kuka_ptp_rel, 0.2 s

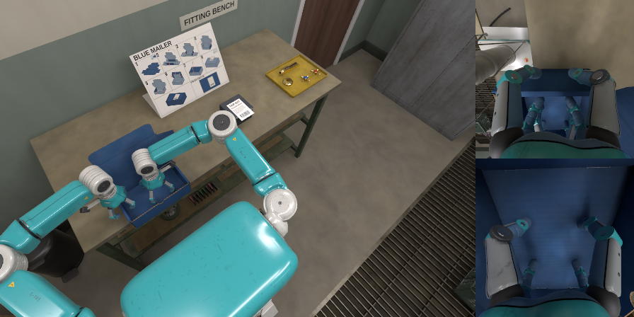R joints 99 30 -88 90 99 -76 -57, 449 -28 855, 0 1 -100, -70 71 1, 92, tips 0 -53 123, 51 0 123, 0 52 123, -52 0 123. L joints 98 46 -82 102 -80 82 121, 446 116 906, 1 0 -100, 70 72 0, 57, tips 0 36 123, 35 0 123, 0 -34 123, -34 0 123. Torso joints 353. Base. Camera -71 19 1820, 39 -35 -85, -63 -78 3

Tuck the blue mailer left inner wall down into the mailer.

R: PTP_REL {A1 0.04, A2 -0.01, A3 -0.02, A4 0.04, A5 0.01, A6 0.01, A7 0.05}
R: GRIP(91.8)
R: SET_index({index_x 1.0, index_y 0.0, index_z 0.0})
R: SET_ring({ring_x -1.1, ring_y 0.0, ring_z -1.0})
L: PTP_REL {A1 1.85, A2 2.84, A3 2.49, A4 0.24, A5 3.90, A6 2.45, A7 -0.24}
L: GRIP(64.4)
L: SET_thumb({thumb_x 0.0, thumb_y 1.0, thumb_z 0.3})
L: SET_index({index_x 1.4, index_y 0.0, index_z 0.4})
L: SET_middle({middle_x 0.0, middle_y -1.2, middle_z 0.2})
L: SET_ring({ring_x -1.2, ring_y 0.0, ring_z 0.2})
